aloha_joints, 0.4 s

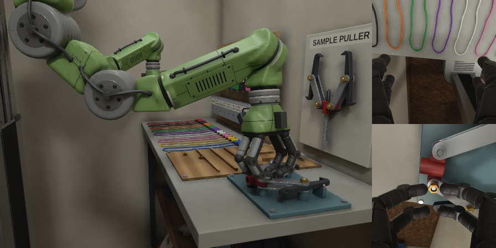R joints 18 -3 37 77 119 138 100, 477 -363 45, 1 -15 -99, 99 11 -1, 15, tips 18 -16 130, 18 16 131, -18 14 130, -18 -14 130. L joints 27 -33 81 67 65 -154 128, 393 355 119, 0 0 -100, 0 -100 0, 126, tips 18 74 147, 18 -74 147, -18 -74 147, -18 74 147. Torso joints 784. Base. Camera 153 -828 259, 30 94 -18, 95 -31 -1
[0.468, -0.574, 1.406, 1.177, 1.138, -2.688, 2.241, 1.00, 0.018, 0.074, 0.147, 0.018, -0.074, 0.147, -0.018, -0.074, 0.147, -0.018, 0.074, 0.147, 0.315, -0.050, 0.648, 1.347, 2.078, 2.411, 1.745, 0.12, 0.018, -0.016, 0.130, 0.018, 0.016, 0.131, -0.018, 0.014, 0.130, -0.018, -0.014, 0.130, 0.784, 0.000, 0.000, 0.000]

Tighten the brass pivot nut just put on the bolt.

[0.468, -0.573, 1.405, 1.177, 1.137, -2.687, 2.241, 1.00, 0.018, 0.074, 0.147, 0.018, -0.074, 0.147, -0.018, -0.074, 0.147, -0.018, 0.074, 0.147, 0.355, -0.120, 0.723, 1.339, 2.314, 2.253, 0.865, 0.11, 0.018, -0.015, 0.130, 0.018, 0.015, 0.131, -0.018, 0.015, 0.130, -0.018, -0.015, 0.130, 0.784, 0.000, 0.000, 0.000]
